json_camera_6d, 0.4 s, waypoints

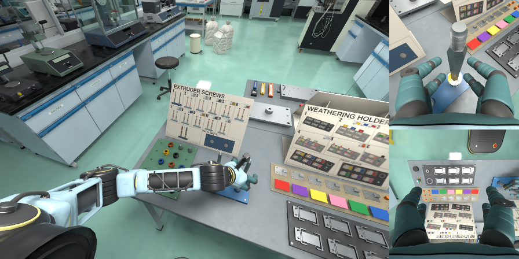R 502 125 233, 0 70 72, -95 -23 22, 112, tips 19 -66 131, 19 66 131, -19 66 131, -19 -66 131. L 190 165 600, 65 15 75, 54 61 -59, 45, tips 19 31 131, 19 -30 131, -19 -24 132, -19 27 133. Base. Head 19 46. Camera 687, 0 -70 -72
{"right": {"position": [0.502, 0.125, 0.233], "rotation": [-0.322, 0.679, -0.660, -0.947, -0.231, 0.224], "gripper": 0.112, "thumb": [0.019, -0.066, 0.131], "index": [0.019, 0.066, 0.131], "middle": [-0.019, 0.066, 0.131], "ring": [-0.019, -0.066, 0.131]}, "left": {"position": [0.190, 0.165, 0.600], "rotation": [0.541, -0.780, -0.314, 0.536, 0.608, -0.586], "gripper": 0.045, "thumb": [0.019, 0.031, 0.131], "index": [0.019, -0.030, 0.131], "middle": [-0.019, -0.024, 0.132], "ring": [-0.019, 0.027, 0.133]}, "base": [0.000, 0.000, 0.000], "head": [0.329, 0.801]}

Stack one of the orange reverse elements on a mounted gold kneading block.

{"right": {"position": [0.502, 0.124, 0.232], "rotation": [-0.322, 0.680, -0.659, -0.947, -0.231, 0.225], "gripper": 0.112, "thumb": [0.019, -0.066, 0.131], "index": [0.019, 0.066, 0.131], "middle": [-0.019, 0.066, 0.131], "ring": [-0.019, -0.066, 0.131]}, "left": {"position": [0.178, 0.170, 0.592], "rotation": [0.548, -0.780, -0.304, 0.537, 0.606, -0.587], "gripper": 0.032, "thumb": [0.019, 0.025, 0.129], "index": [0.019, -0.021, 0.129], "middle": [-0.019, -0.018, 0.128], "ring": [-0.019, 0.021, 0.129]}, "base": [0.000, 0.000, 0.000], "head": [0.329, 0.801]}
